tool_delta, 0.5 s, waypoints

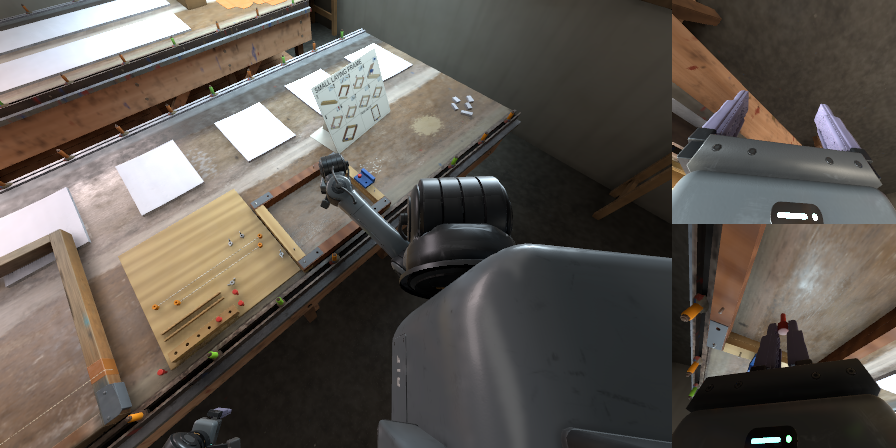R 7 761 543, 8 98 16, -99 5 16, 14. L -316 870 -157, 0 100 0, -12 0 -99, 94. Base. Head -83 60. Camera 1654, 0 87 50, 100 0 0

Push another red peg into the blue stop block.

R385420525514487566493 L500500500 B500500500
